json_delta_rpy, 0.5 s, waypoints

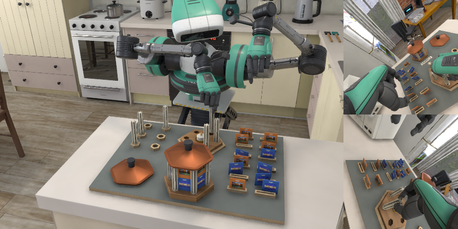R 419 195 146, 1 -2 -100, 74 67 0, 4, tips 19 34 124, 15 60 125, 7 45 62, -10 43 56, -22 41 51. L 400 331 289, -1 2 -100, -99 -12 1, 29, tips 15 -16 124, 15 -77 126, 6 -43 74, -10 -40 66, -22 -39 60. Base. Camera 1479 558 718, -79 -40 -47, -43 90 -3

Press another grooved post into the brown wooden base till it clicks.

{"right": {"position": {"x": -1.4, "y": -1.0, "z": -0.6}, "rotation": {"roll": -2.0, "pitch": -3.6, "yaw": 14.0}, "grip": 0.00, "thumb": {"thumb_x": -1.0, "thumb_y": 20.7, "thumb_z": -8.0}, "index": {"index_x": 3.9, "index_y": -21.8, "index_z": -9.4}, "middle": {"middle_x": 0.0, "middle_y": 0.1, "middle_z": 0.0}, "ring": {"ring_x": -0.1, "ring_y": 0.2, "ring_z": -0.3}, "little": {"little_x": 0.6, "little_y": -0.5, "little_z": 0.6}}, "left": {"position": {"x": 0.0, "y": -0.1, "z": 0.0}, "grip": 0.31, "thumb": {"thumb_x": 0.1, "thumb_y": 0.1, "thumb_z": 0.0}, "index": {"index_x": 0.0, "index_y": 0.3, "index_z": 0.0}, "middle": {"middle_x": 0.0, "middle_y": -0.3, "middle_z": -0.7}, "ring": {"ring_x": 0.0, "ring_y": -0.6, "ring_z": 0.0}, "little": {"little_x": 0.3, "little_y": 0.1, "little_z": -0.4}}, "base": {"forward": 0.0, "left": 0.1, "turn_left": 0.0}}
